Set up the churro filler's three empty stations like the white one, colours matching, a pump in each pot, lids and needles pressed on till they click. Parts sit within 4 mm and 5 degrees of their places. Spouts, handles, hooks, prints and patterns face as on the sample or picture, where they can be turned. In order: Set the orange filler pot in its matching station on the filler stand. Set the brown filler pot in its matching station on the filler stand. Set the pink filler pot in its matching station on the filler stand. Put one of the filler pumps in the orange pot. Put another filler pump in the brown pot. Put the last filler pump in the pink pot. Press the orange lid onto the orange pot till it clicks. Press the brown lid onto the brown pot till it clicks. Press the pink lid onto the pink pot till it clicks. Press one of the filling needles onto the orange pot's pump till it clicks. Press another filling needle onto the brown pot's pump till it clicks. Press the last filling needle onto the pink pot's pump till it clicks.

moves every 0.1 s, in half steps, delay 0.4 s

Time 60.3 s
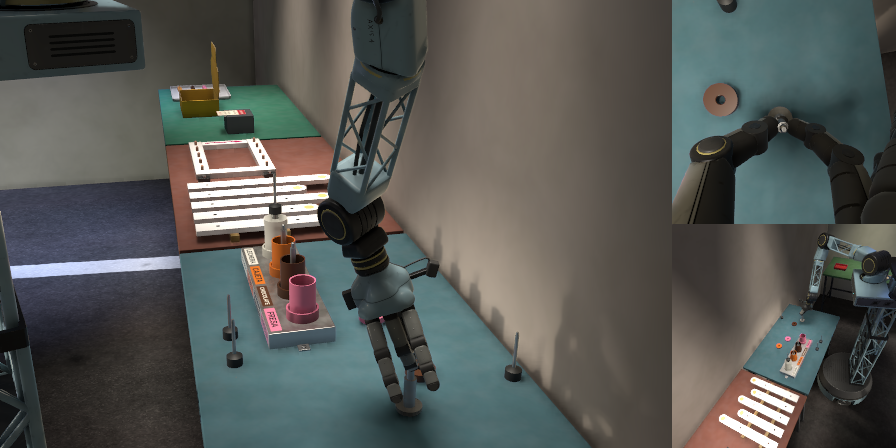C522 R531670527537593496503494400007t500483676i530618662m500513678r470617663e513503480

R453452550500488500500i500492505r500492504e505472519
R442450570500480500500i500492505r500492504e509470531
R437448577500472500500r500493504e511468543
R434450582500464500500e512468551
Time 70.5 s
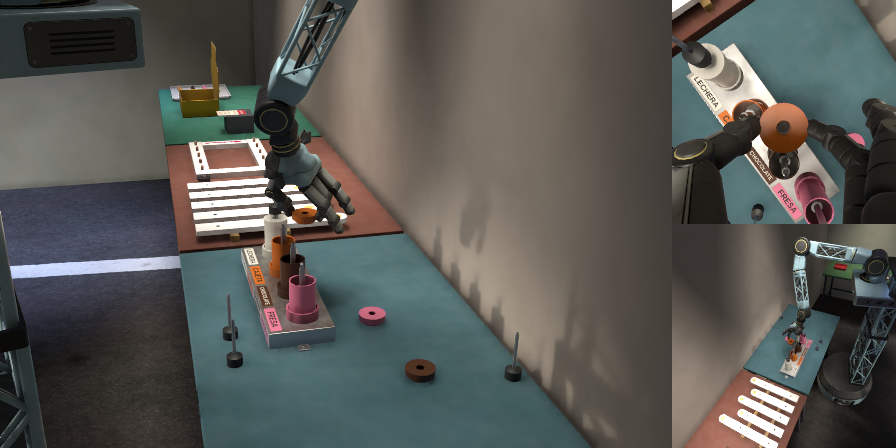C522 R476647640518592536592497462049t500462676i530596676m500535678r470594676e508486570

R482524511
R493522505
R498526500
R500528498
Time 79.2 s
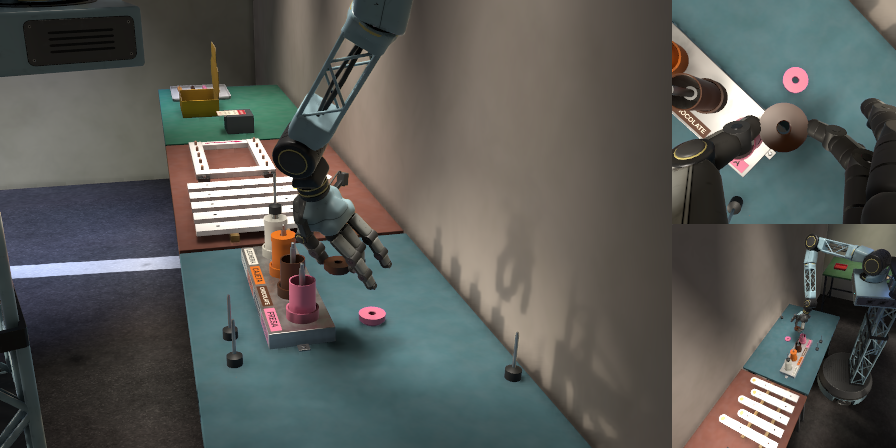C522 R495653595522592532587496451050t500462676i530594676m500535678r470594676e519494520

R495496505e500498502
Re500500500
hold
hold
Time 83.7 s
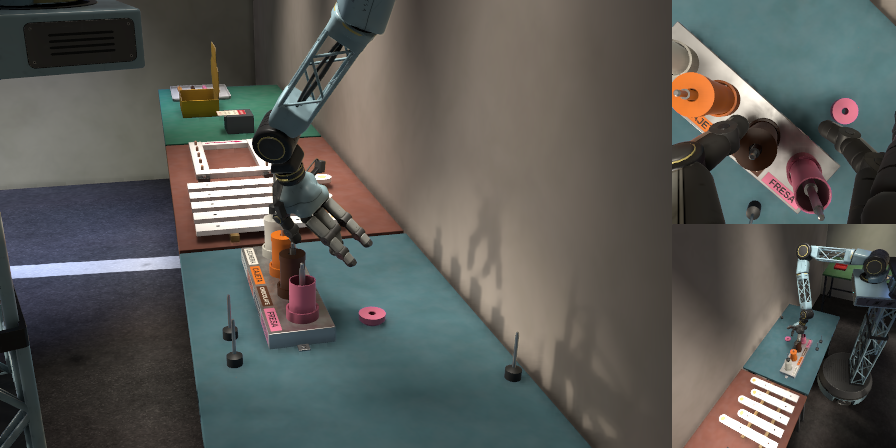C522 R489659621526592528577498437082t500446676i530622659m500552678r470623659e516503548

R566564445500514500500e505546453
R560580458e499560468
R552582471e495564481
R536568484e494554489
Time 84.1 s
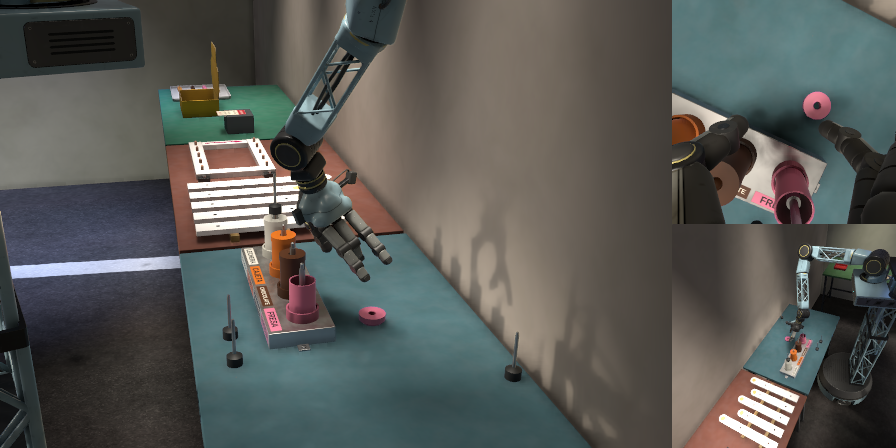C522 R503664612532593521559498419082t500446676i530624657m500552677r470624657e518507539

R523550490e495540493
R512524496
hold
hold
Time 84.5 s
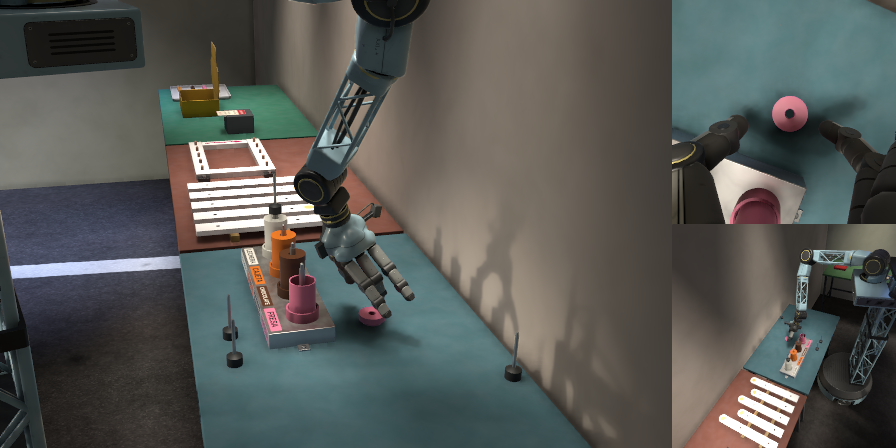C522 R514680606532593520557498418083t500446676i530624657m500552677r470624657e517519534

hold
R502510502t500504500m500496500
R507522503498502500500t500505500m500495500
R507532503t500505500m500495500
R505532503t500505500m500495500
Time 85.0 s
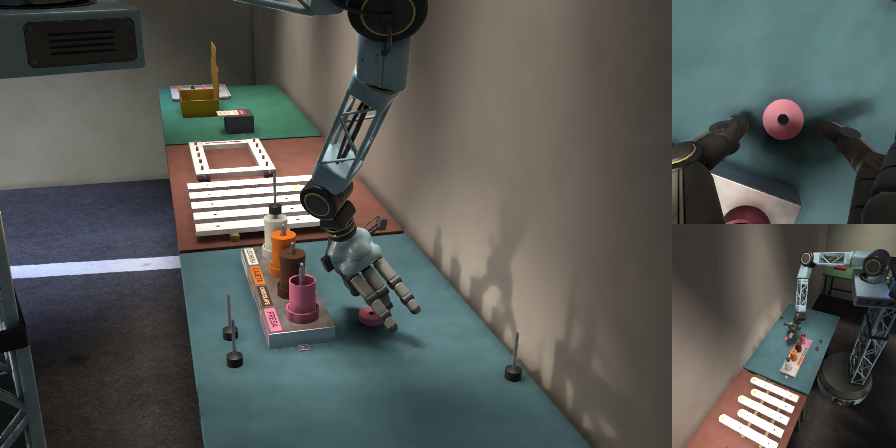C522 R515683605532592520557498418083t500446676i530624657m500552677r470624657e517522534

R502528502t500505500m500495500e494528501
R502520500t500505500m500495500
R500512498t500505500m500495500
Rt500505500m500496500
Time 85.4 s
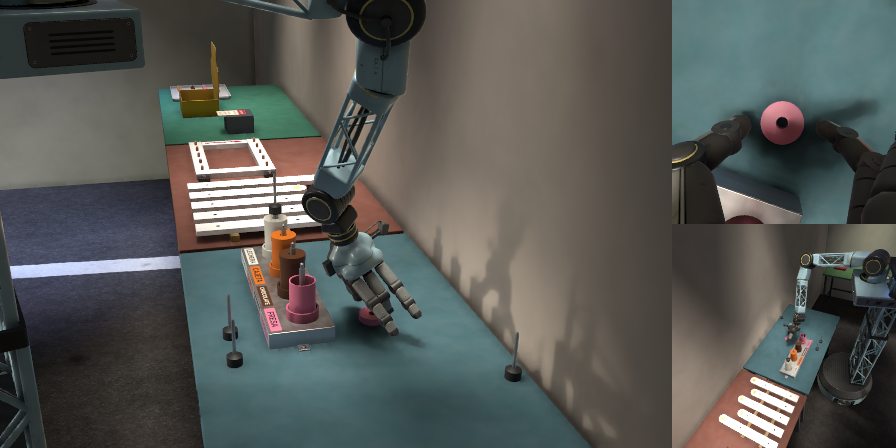C522 R517688606532593519556497417074t500450676i530624657m500548678r470624657e516525537

Rt500505500m500495500
Rt500505500
Rt500505500m500496500
Rt500505500m500496500
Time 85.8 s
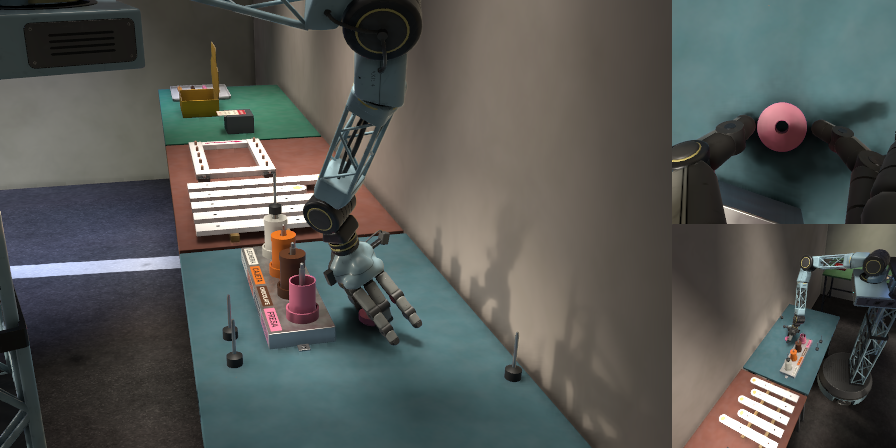C522 R517692606532593519557497418063t500455676i530624657m500542678r470624657e515528536

R500498500t500505500m500496500
R496486499t500508498i500498502m500487497r500499502
R489470496t500517495i500493506m500472492r500496504
R481448493500498500500t500525492m500460486r500493506e510460486
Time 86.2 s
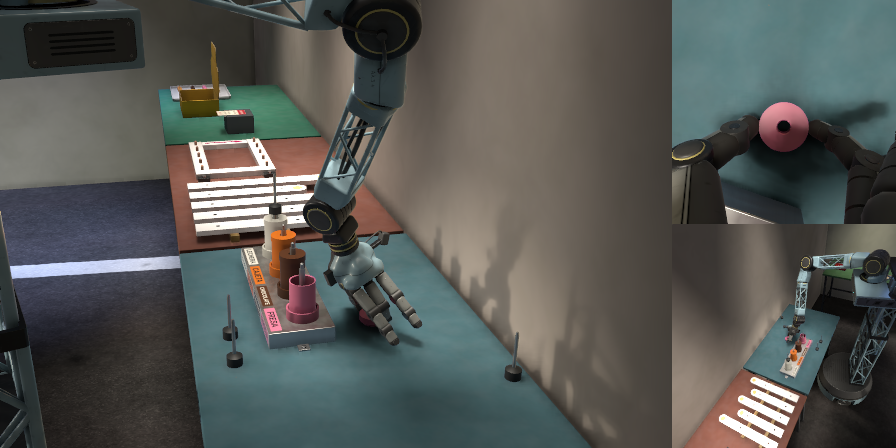C522 R517692606532593519557497418053t500461676i530624657m500538678r470624657e515528536

R472430490500496500500i500492506m500462486r500493506e512444486
R466412489500494500500t500526492i500492506m500460486r500492506e514426484
R460404488500492500500i500492506r500492506e512418486
R460400488500490500500i500492505r500492506e508416489
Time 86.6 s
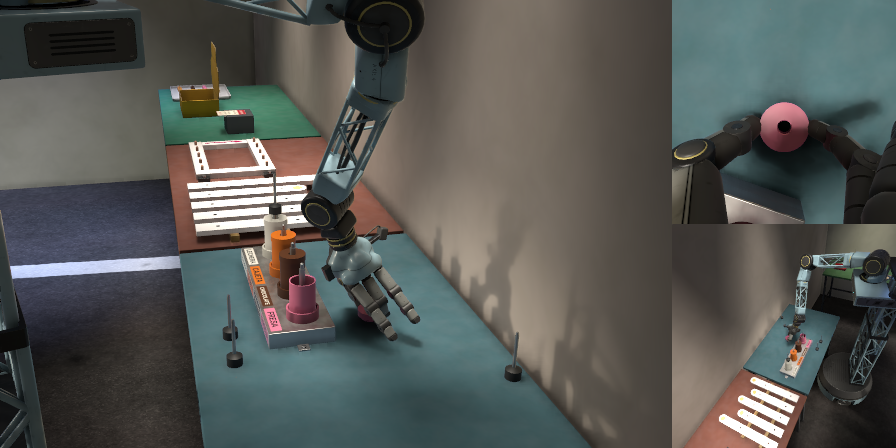C522 R514684605532593520557497418049t500463675i530618662m500536677r470620661e516524535

R460402490498490500500i500492505r500492505e506414489
R462406492498492500500i500492505r500492505
R464416492500492500500i500492505r500492505
R473434494r500492504e499442492
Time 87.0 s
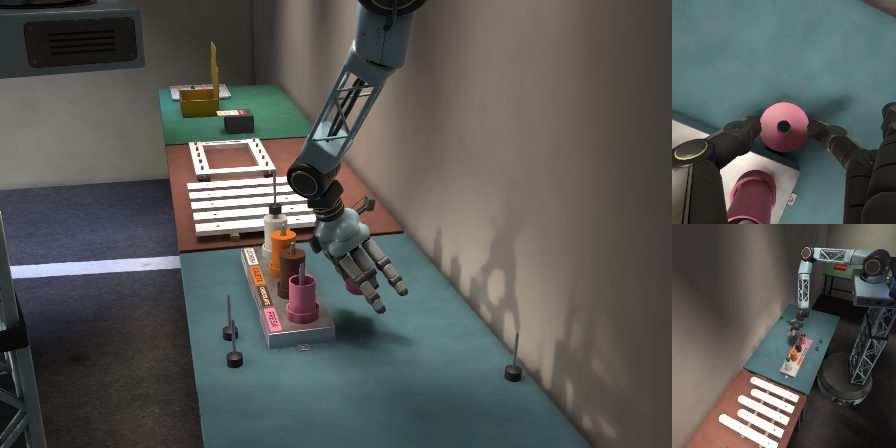C522 R506664602532592521562497421049t500463675i530608669m500535677r470611668e519508532

R481456495e499464492
R491478497e499480496
Rr500495502e500490500
hold
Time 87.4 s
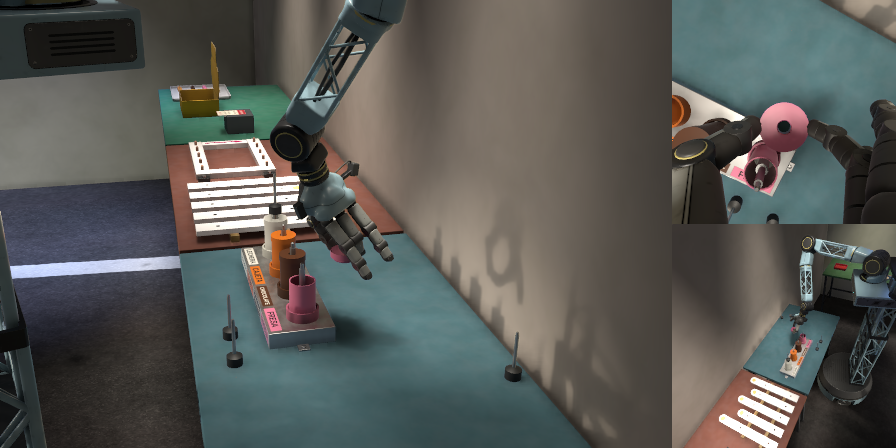C522 R499649601531592523565497424049t500463675i530600674m500535677r470601674e519493530

hold
R485500494
R466500487e501516494
R448500480e502522489
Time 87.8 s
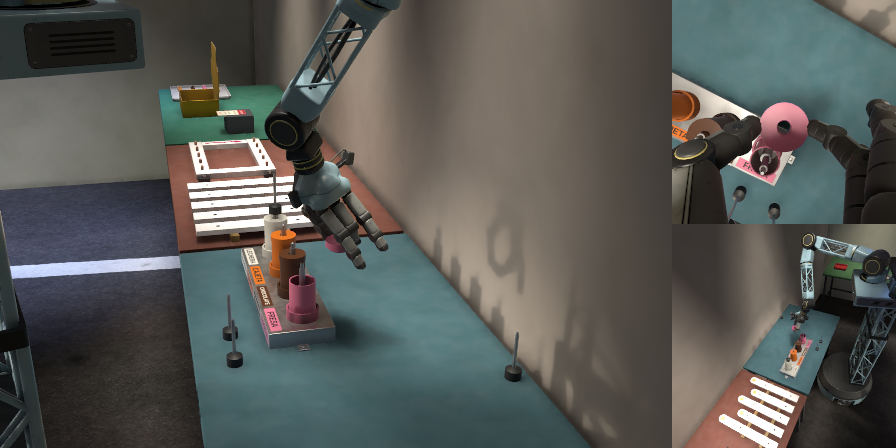C522 R499647600530593523565497424049t500463675i530600675m500535677r470596676e519490529

R440502477e502530489
R435506476e503534491
R438510478e501538496
R457516485e502536500
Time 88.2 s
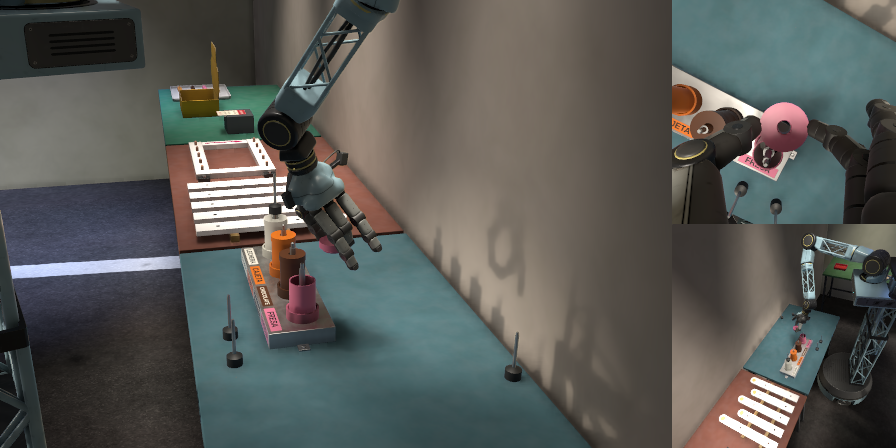C522 R491647597530593523565497424049t500463675i530600675m500535677r470595676e519492528

R476522492
R491524497
R498524498
R500526500e500522500
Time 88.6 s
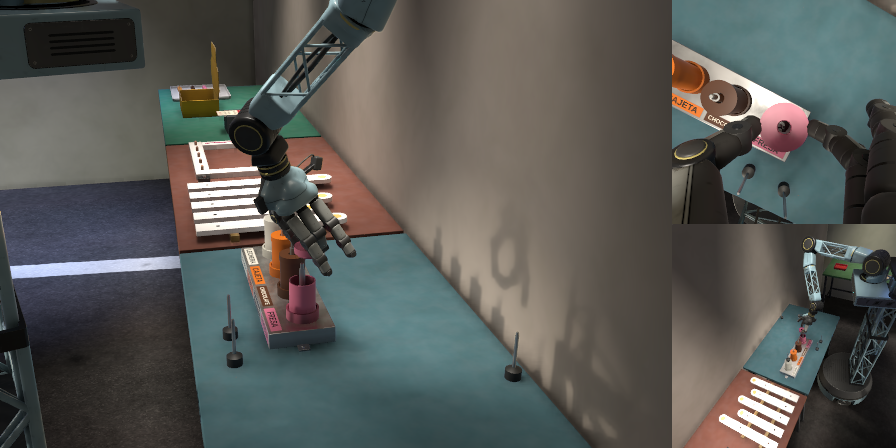C522 R481649594531592523565497424049t500463675i530600675m500535677r470595676e519500527

R498530500e500528498
R500534500e498534498
R500536500e498534500
R500530500e498528500
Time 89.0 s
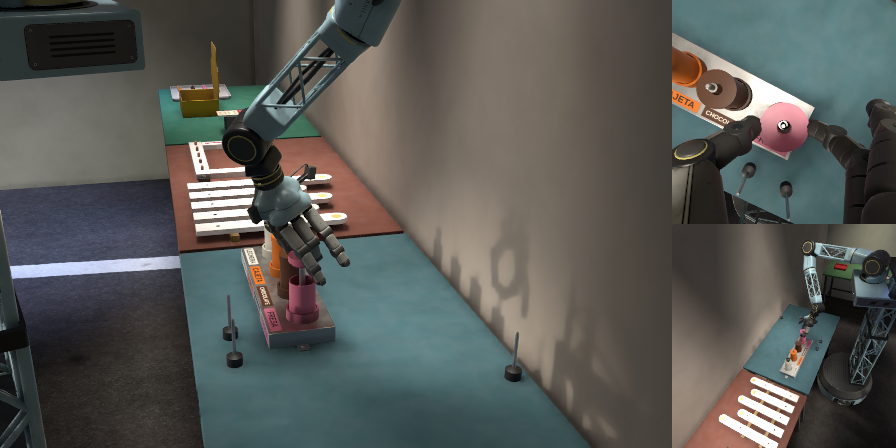C522 R480655593530593523565497424049t500463675i530600675m500535677r470595676e519505528

R500526498e498524500
R500524498e498522498
R498522500e498520500
R500522500e498518502
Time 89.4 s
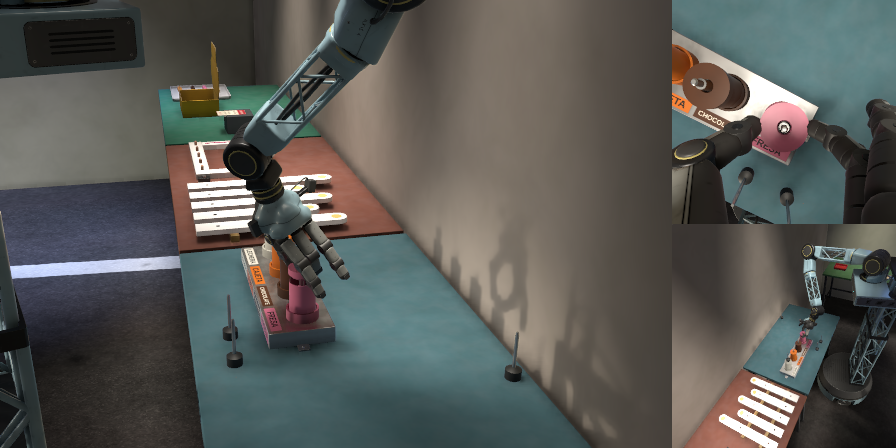C522 R480661593530593523565497424049t500463675i530600675m500535677r470595676e519511528

R500526498e497522505
R500526498e498518502
R502524498e498518498
hold
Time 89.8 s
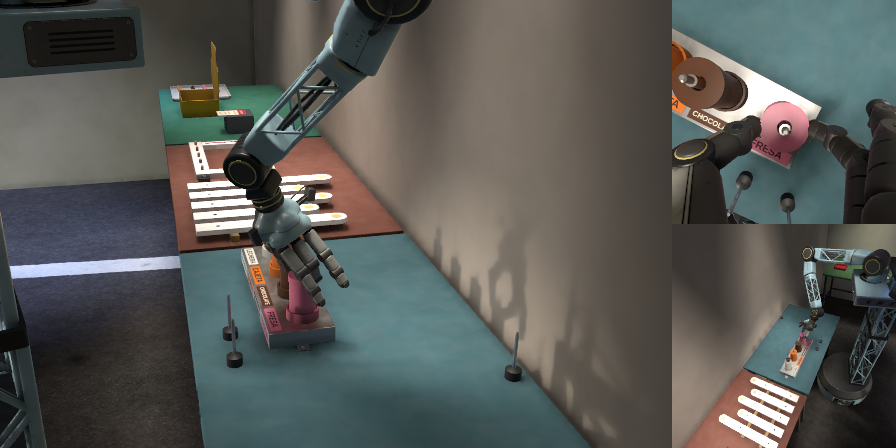C522 R480665594531592523565497424049t500464675i530600675m500536677r470595676e518515528

hold
R502512498t500519495m500470491
R502504498t500507499m500489498
R500500498t500501500m500500501
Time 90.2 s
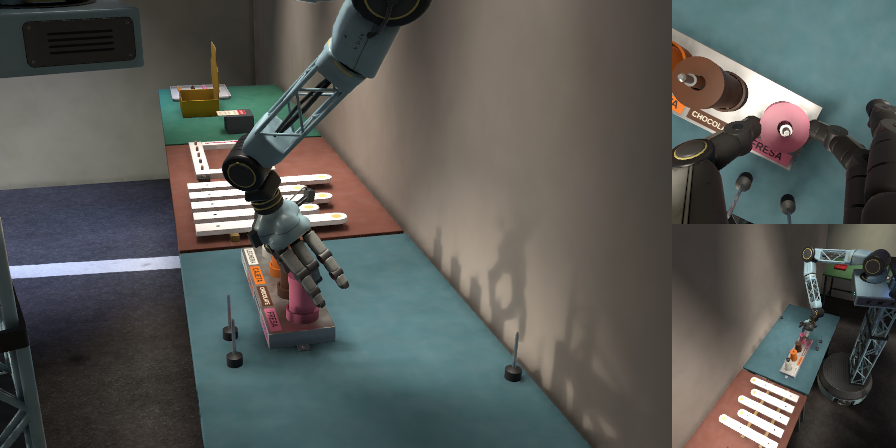C522 R480665594531592523565497424049t500464675i530600675m500536677r470595676e518515528

R500496498t500499500
Rm500501500
R502496500
R498490498t500498499m500502499
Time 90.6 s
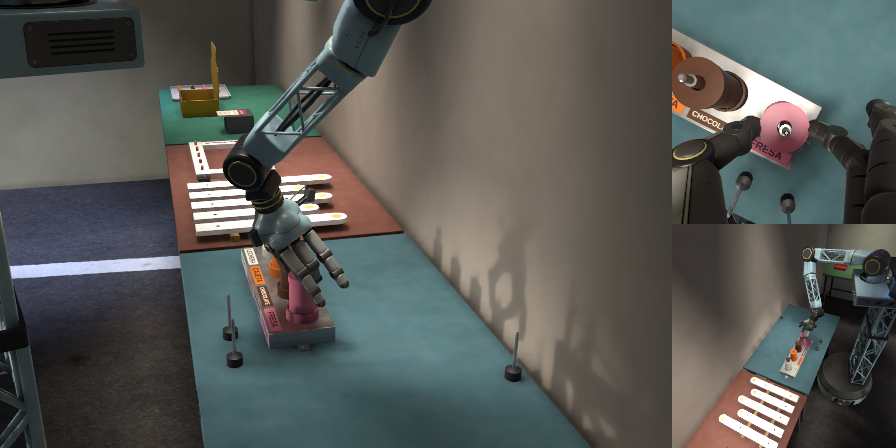C522 R480664593531592523565497424052t500462675i530600675m500537678r470595676e518514528

R493482493t500493500i500508495m500506500r500510495e502492488
R482476479500506500500t500491500i500514491m500507500r500519489
R469478460498514502500t500493501i500519487m500505501r500520488
R457490444498524502500t500497501i500515490r500519487e498530460
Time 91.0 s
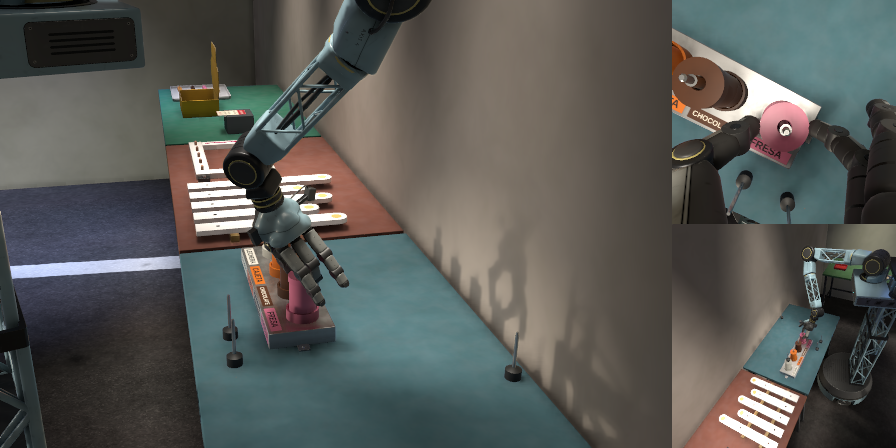C522 R480663593530593523565497424056t500460675i530600675m500539677r470595676e518513529

R449506433498534500500i500512491r500513491e494560450
R446516430498538500500r500508494e489576445
R448520431498540500500i500504497r500504497e485578448
R451522433498538500500i500503497e481576446
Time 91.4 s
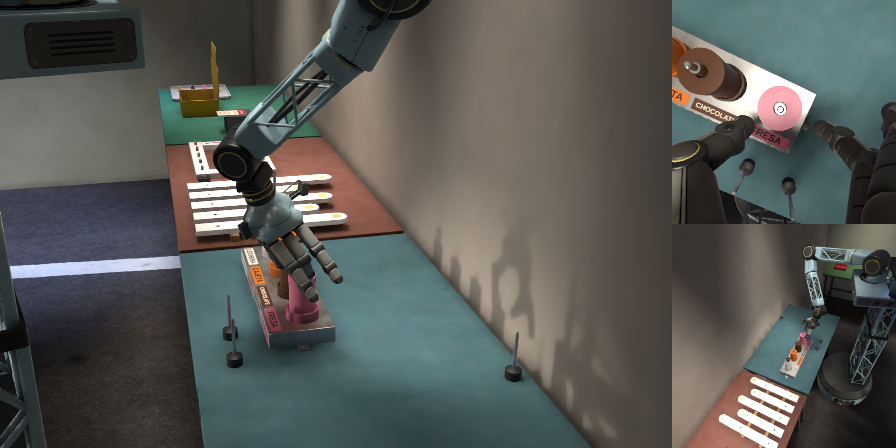C522 R473659584532593518555497417069t500453676i530620662m500545678r470618662e519514523

R453524435498534500500e480570451
R461520446498522500500e483552460
R471516460498512500500
R485508480r500501499
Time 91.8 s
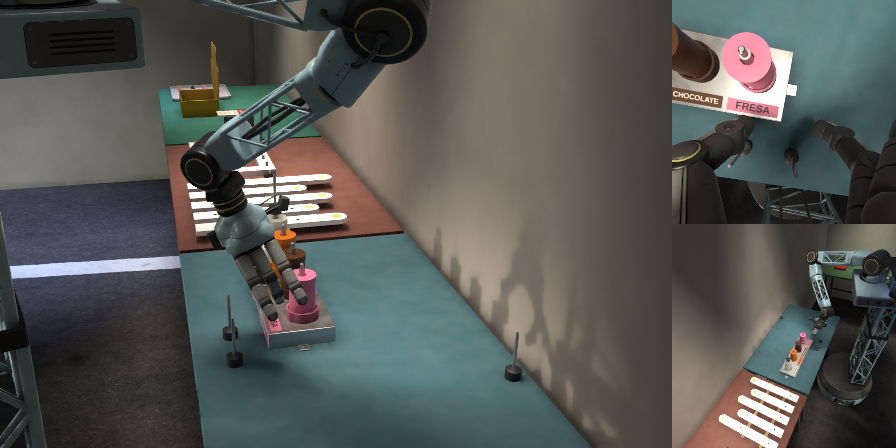C522 R462663570535593508531497405069t500453676i530624658m500545678r470624657e516530512

R495502493500502500500
R500500498
hold
R500502500t500502500m500498500
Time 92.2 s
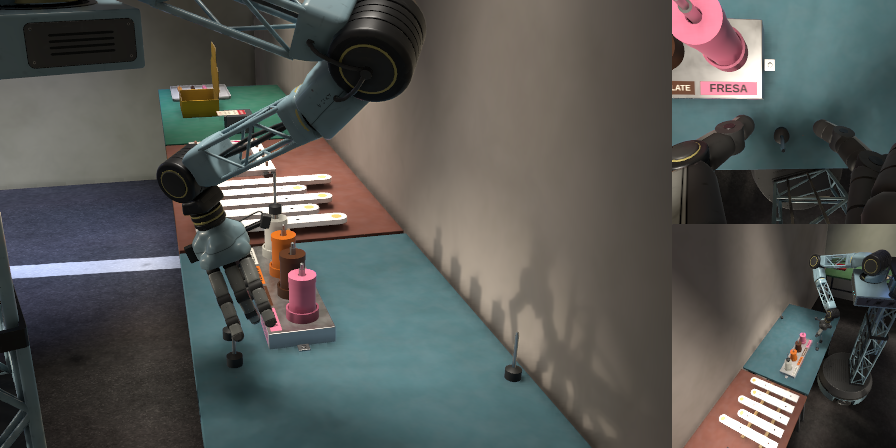C522 R457666563535593505523496403069t500453676i530624657m500545678r470624658e513538506

R492512499t500505500m500495500e502504522
R483526497e509496565
R481534495t500505500m500495500e508488614
R481536497t500505500m500495500e504484639
